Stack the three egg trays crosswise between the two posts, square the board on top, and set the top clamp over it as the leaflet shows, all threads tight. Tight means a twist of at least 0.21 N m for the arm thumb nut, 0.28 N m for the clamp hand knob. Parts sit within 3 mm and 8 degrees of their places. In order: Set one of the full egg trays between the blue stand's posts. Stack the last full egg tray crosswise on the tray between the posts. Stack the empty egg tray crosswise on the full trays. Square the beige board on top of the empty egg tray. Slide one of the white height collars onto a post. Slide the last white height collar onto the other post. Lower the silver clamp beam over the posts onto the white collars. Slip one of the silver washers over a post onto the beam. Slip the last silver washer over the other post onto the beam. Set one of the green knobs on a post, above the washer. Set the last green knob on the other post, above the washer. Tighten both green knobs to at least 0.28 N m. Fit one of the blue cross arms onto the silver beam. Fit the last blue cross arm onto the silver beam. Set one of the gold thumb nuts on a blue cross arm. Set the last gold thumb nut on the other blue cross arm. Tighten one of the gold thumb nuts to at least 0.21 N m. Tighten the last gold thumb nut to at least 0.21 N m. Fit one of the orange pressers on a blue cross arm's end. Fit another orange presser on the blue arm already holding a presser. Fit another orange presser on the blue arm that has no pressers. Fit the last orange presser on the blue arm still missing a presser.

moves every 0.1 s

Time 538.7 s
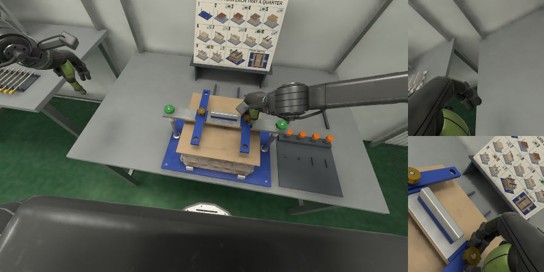C559 R542615338500600500491500600022t515528625i524565626m506566626r490541566l479539559e610533291 L404589354500600500525500403051t515486624i524420625m506420625r490460566l479461560e371546264

R500499500501553501500t503524491i498488496m500489495r500500497l500500497
R500499500501554500500t504530488i497485495m499487494l501500497e460508530
R501499500500554500500t505531487i497485495m499487495r500500497l501500497e456504527
R501498500500555500500r500500497l501501497
R502498500500554500500t505529488m500488495e465508517
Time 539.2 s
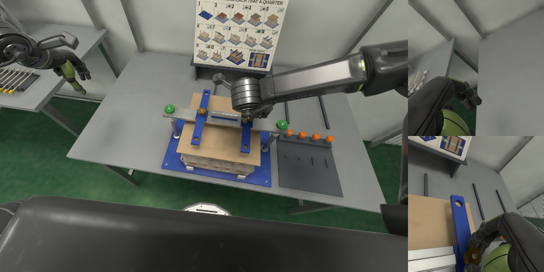C559 R542615338499600501579500561018t514531624i524564625m505564624r491541562l479539555e591538305 L404589354500600500525500403051t515486624i524420625m506420625r490460566l479461560e371545264

R502499499500555500500t505526490i498487496m500489496r499500497l500500498e463497514
R502499499500554500500t505523491i498488496m501491496r499500497l500500498e467497511
R502498499500555500500t504521492i498489496m501492497l500500498
R502498499500554501500t504519494i498490497m500494498r500501498l500501498
R502499498500554501500t504518494i498491497m500494498e490512504
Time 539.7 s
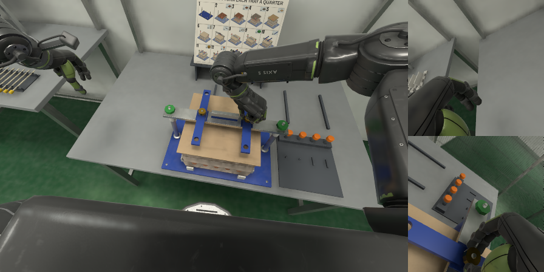C559 R543615338500600501593500464018t514530624i525564625m506564625r490540558l479540552e577541309 L404589354500600500525500403051t515486624i524420625m506420625r490460566l479461560e371545263

R502499498500554500500t504517494r500501499l500501499e492503502
R502499498500554500500i498492497m500495498r500501499l500501499
R502498498500554501500t503519494i498492497
R502498498500554502500t503524492i497489497m500493497r500501499
R502499498501554501500t503527490i497488496m500492497r500501499
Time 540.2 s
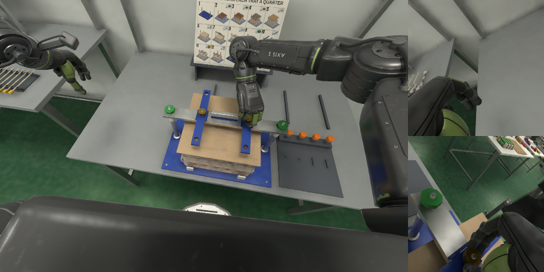C559 R543615338500600500519500402019t515529624i524563625m506563624r490542556l478541551e580545309 L404589353500600500525500403051t515486624i524420625m506420625r490460566l479461560e371545263

R502498497501554501500t504528489i497487496m500491496
R501498497501554501500
R501498498500554501500t505527490i498488496
R501498498500553501500t506526490i498489496m500492497
R500498497501536501500t506525491m500493497
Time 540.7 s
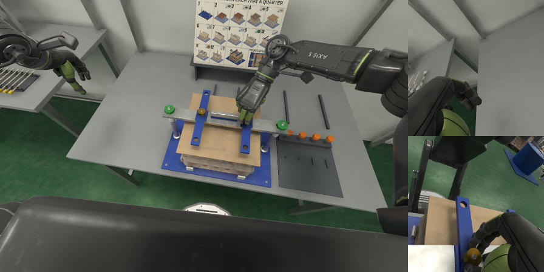C559 R543615338501600500427501431018t513530624i524563625m506564624r490543556l478541551e599547300 L404589353500600500525500403051t515486624i524420625m506420625r490460566l479461560e371546263

R500498497501515501500t506523492i498490497
R500498498
Rt506522493m500494498
Rt504519494i499492497m500495498
R500498497501499501500t501508498i499496499m500498499
